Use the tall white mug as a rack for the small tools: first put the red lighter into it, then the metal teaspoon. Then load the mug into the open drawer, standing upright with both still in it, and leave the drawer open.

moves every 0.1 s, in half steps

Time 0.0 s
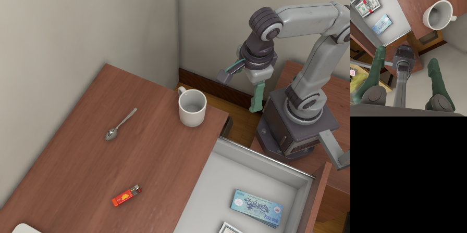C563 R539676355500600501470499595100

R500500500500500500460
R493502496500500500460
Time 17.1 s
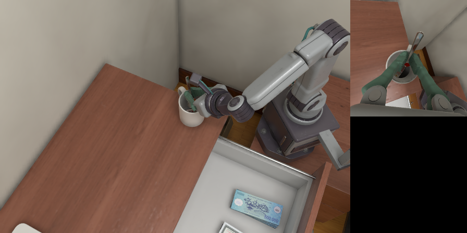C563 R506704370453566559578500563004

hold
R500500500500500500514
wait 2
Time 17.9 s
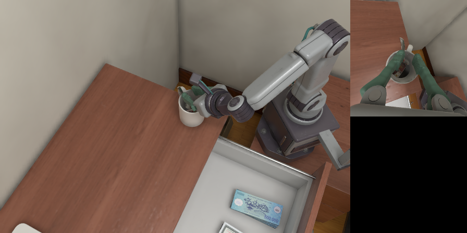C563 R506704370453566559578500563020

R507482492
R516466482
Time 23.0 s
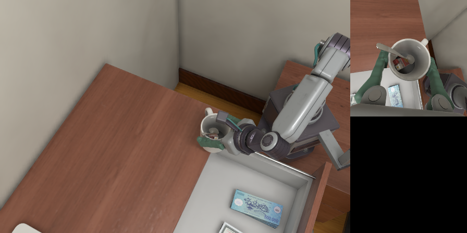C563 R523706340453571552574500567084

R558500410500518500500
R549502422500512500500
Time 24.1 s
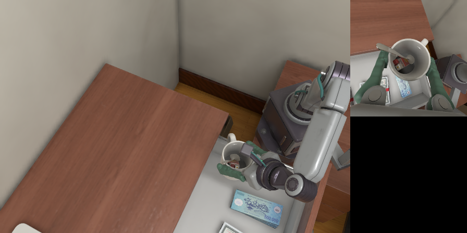C563 R534708323457571556579500561084

R501572498
R501600496
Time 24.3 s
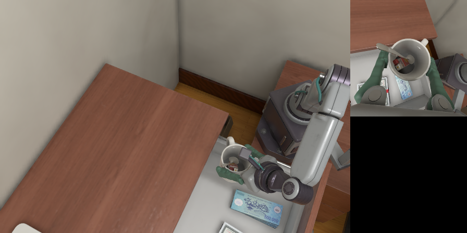C563 R534716323457571556579500561084

R503616499
R503620499500500500500
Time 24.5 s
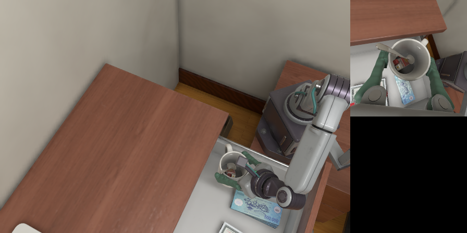C563 R534728323457571556579500561084

R501616498
R496606501
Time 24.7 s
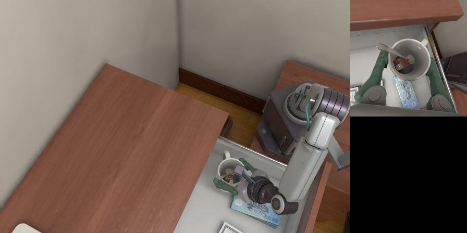C563 R534742323457570556579500561084

R482590509
R469578517
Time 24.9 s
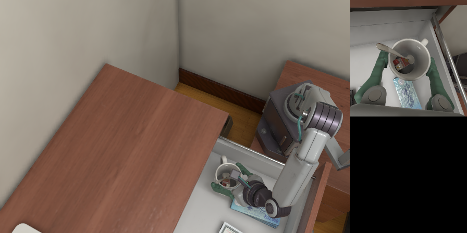C563 R532752324457570556579500561084

R467564516
R473552512
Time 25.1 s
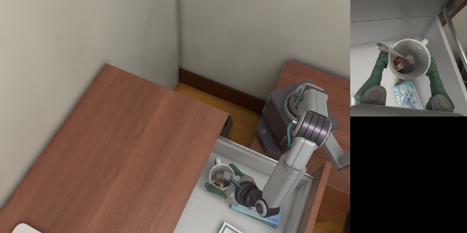C563 R529760326457571556580500561084

R485540506
R495532503
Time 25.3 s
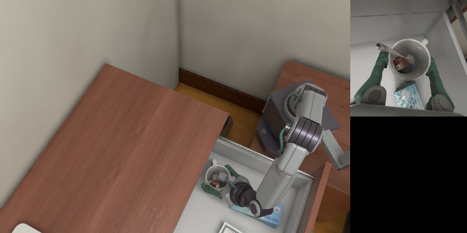C563 R527765327457571556579500561084

R500522500
R500514500
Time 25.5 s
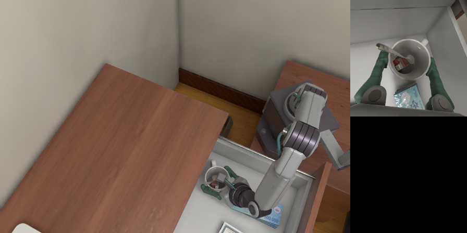C563 R527768327457571556579500561084

hold
hold
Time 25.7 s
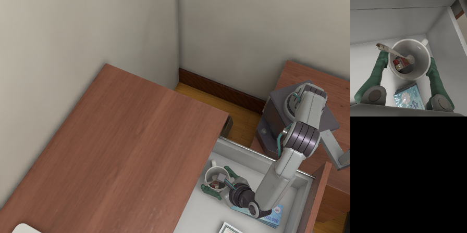C563 R527768327457571556579500561084

R500510500500500500516
hold
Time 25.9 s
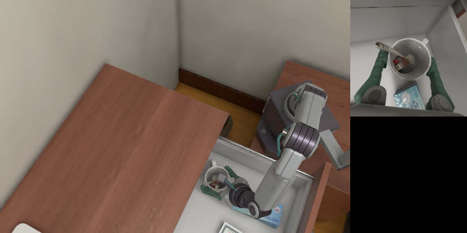C563 R527769327457571556579500561095

hold
hold
R501498498
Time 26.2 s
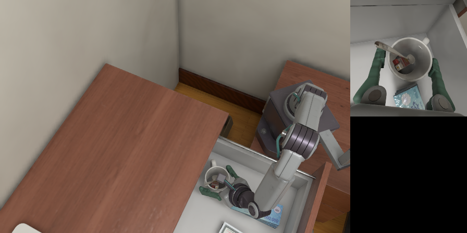C563 R527769327457571556579500561100

R504490493
R511478485
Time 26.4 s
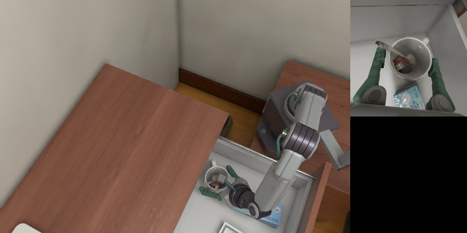C563 R527768326457571556579500561100

R518458477
R522438472
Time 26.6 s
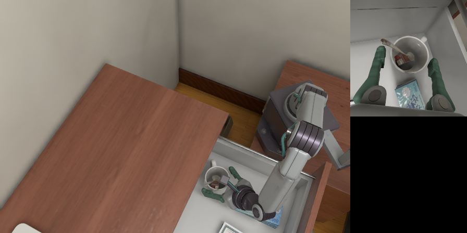C563 R529764324457571556579500561100

R518416478
R510400489
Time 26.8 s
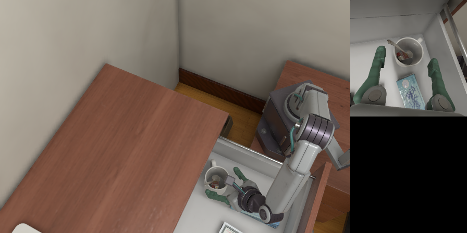C563 R531755321457571556579500561100

R506390496
R503390499
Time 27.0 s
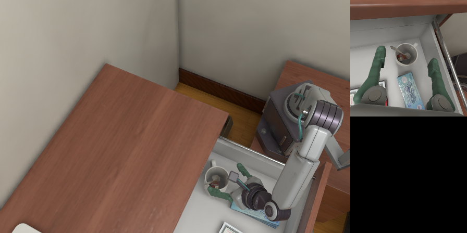C563 R532743320457571556579500561100

R501414503500500500500
R499446502
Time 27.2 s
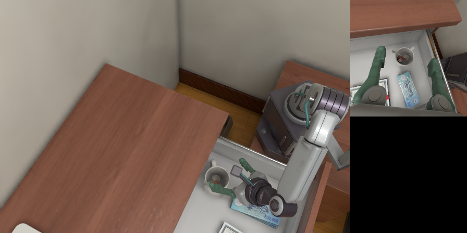C563 R532733320457571556579500561100

R497474501
hold
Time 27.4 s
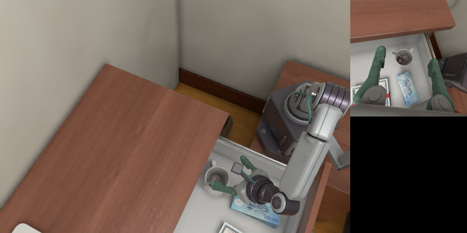C563 R532730320457571556579500561100

hold
R500500500
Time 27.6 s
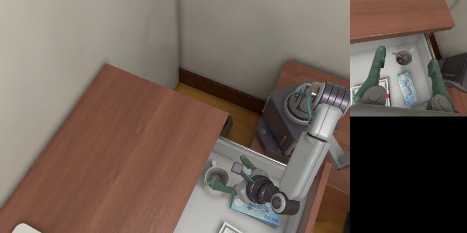C563 R531730320457571556579500561100

hold
hold
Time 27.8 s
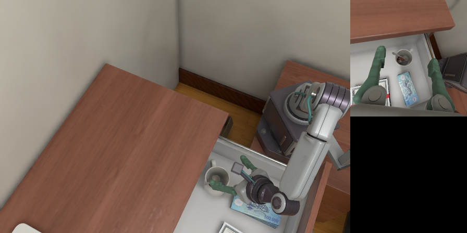C563 R532729320457571556579500561100

hold
hold
